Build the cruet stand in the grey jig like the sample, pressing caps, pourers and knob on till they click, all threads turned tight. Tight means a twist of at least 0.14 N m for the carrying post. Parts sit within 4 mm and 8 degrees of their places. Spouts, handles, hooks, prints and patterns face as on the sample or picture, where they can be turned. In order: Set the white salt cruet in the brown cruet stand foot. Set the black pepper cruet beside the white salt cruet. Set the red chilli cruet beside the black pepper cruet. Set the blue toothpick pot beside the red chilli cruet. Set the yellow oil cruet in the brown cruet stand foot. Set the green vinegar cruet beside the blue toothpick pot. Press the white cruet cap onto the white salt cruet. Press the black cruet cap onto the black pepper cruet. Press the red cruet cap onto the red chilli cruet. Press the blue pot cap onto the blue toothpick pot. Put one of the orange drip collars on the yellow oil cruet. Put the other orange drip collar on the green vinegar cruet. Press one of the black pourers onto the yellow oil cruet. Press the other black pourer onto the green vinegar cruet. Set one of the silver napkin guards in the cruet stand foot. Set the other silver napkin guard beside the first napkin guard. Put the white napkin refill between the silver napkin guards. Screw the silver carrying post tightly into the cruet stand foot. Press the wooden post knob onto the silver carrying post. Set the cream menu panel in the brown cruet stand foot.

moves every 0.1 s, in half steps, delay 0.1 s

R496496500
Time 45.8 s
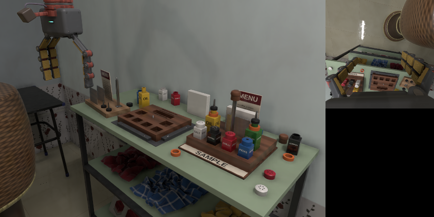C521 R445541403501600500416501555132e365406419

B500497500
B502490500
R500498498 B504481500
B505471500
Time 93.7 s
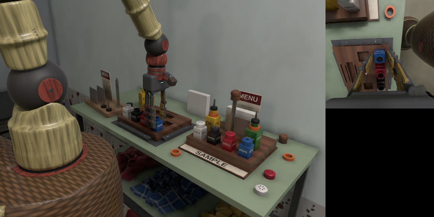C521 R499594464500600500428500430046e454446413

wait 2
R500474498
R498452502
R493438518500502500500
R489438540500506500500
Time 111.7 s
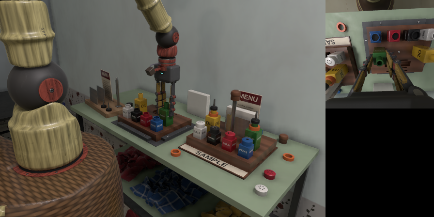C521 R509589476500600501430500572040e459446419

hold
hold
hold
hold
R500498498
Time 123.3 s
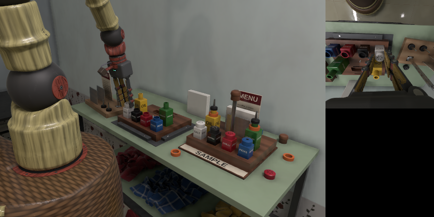C521 R468587495513598515425500566030e439443415

hold
hold
hold
R504500498490500510500
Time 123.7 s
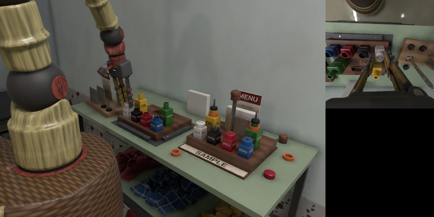C521 R468587495513598516425500566030e439443415

R504500500481500517500
R504500504479500519500
R502502502483500515500
R500506498490500508500
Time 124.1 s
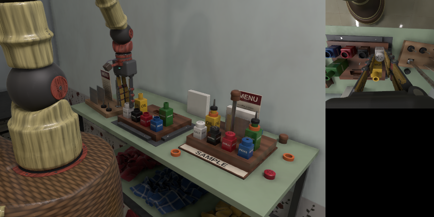C521 R468588495502600503425499566030e442444422

R500512494
R498522492
R498528492
R498534492
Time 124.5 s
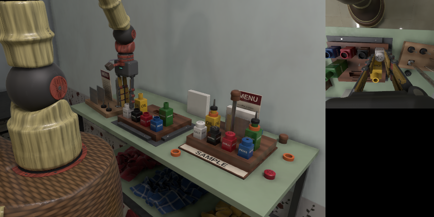C521 R468588495501600501425500566030e444445425

R498538492
R498538492
hold
hold
R500520494
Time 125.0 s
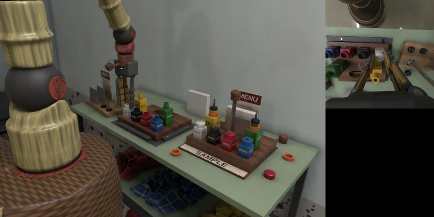C521 R468588496501600501425500566030e444446426

R500504496
R500494496
R500486496
R500486494502500500500
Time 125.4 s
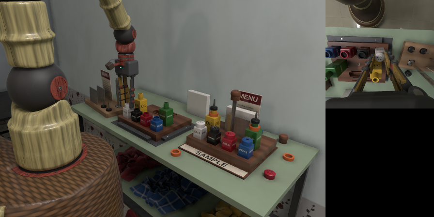C521 R468588496500600500425500566030e444445425

R500488494
hold
hold
hold
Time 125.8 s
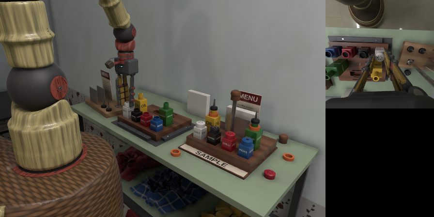C521 R468587495500600501425500566030e444444424

R500502498
R500504496
R500506496
R500504496500500500513
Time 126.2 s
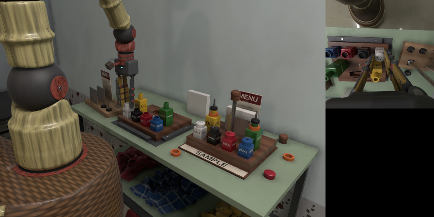C521 R468588495500600501425500566030e444445424

R500500498
hold
hold
hold
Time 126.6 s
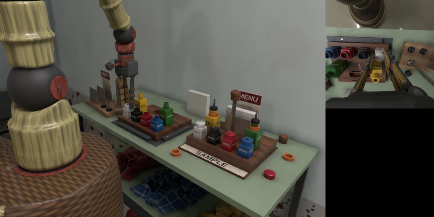C521 R468588495500600500425500566033e444445425

hold
hold
hold
R500478496
R502458498
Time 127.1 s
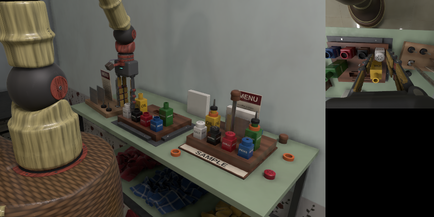C521 R468588495500600500425500566043e444445425

R508440508500506500500
R515434521500512500500
R526440547500514500500
R534458569500516500505
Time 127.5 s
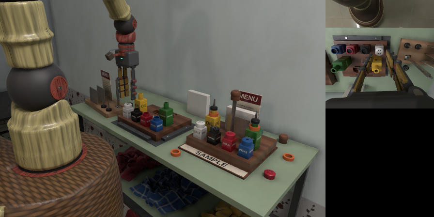C521 R470577498500600501428500569043e443442421

R529480587500516500500
R519498595500516500500
R505516592500516500500
R493526590500516500500
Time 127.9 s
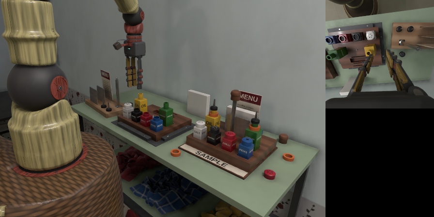C521 R476573516500600500437500577043e447446433

R479536583502516500500
R469544577502518498500
R462554569502518498500
R458560559504516500500
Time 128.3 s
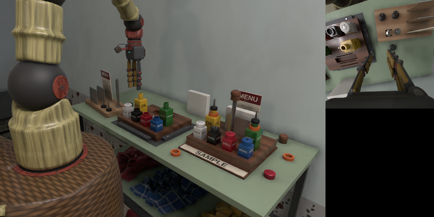C521 R472580534500600499447501585048e448455449

R463560543504514500500
R471554525502512500500
R484540511502508500500
R492526502502504500500
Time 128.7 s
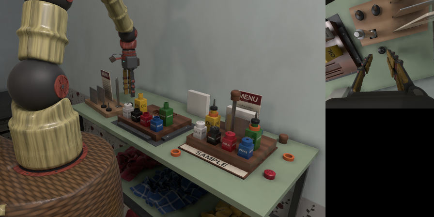C521 R464593545500600499457501590048e447464460

R498512500
hold
hold
hold
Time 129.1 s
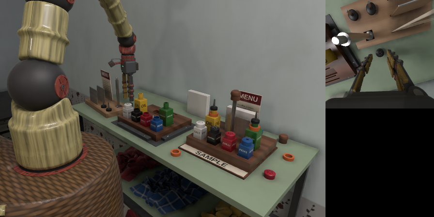C521 R463598546500600500458500591048e446466462

hold
R498510498
R498522498502502500500
R498530498
R500528498502500500477
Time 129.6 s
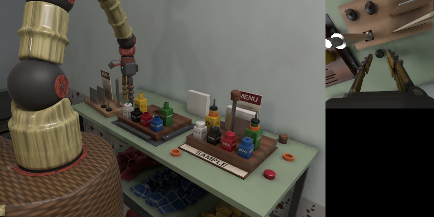C521 R463601546500600500459500591048e446468463

R500522496
R500514496
hold
hold
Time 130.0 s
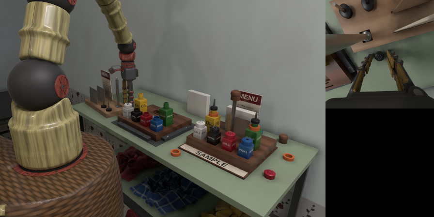C521 R463606546500600501459500591048e447470465

hold
hold
hold
R502478496502498500500
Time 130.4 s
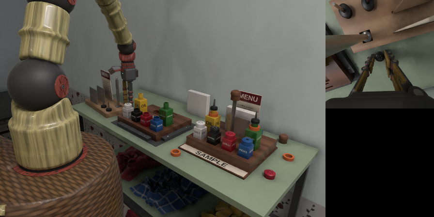C521 R463606546500600501459500591031e447470465

R506456494502496498500
R514434486504494496490
R523424475504494494500
R533418461504492494500
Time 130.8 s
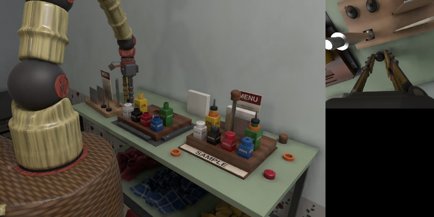C521 R464599545502600502456499590030e446465461

R540420449504490494500
R542428439504490492500
R542436431502492492500
R539446421502492492500
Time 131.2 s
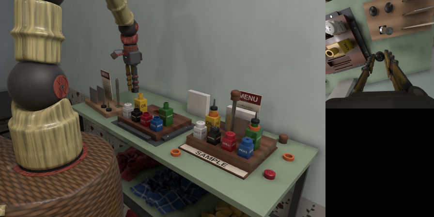C521 R473581533507599508449497586030e446451442

R535452415502492492500
R529462409502492492500
R521468405502492492500
R513480400502490492500
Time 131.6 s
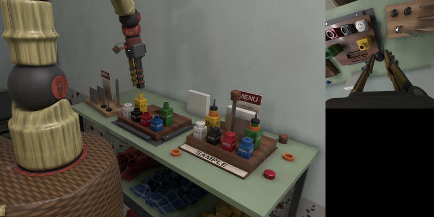C521 R479573518511599511445497583030e445444428

R504488398504490492500
R494502398502492492500
R485512403502492492500
R485528421502492494500
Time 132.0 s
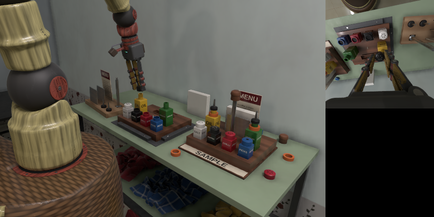C521 R480571496516597515439498579030e439439409

R486538441500494496500
R491534468500496496500
R494524488
R498512496
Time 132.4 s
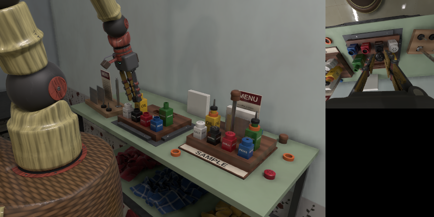C521 R477578484520597517435499576030e437439402

R500502496
hold
hold
hold
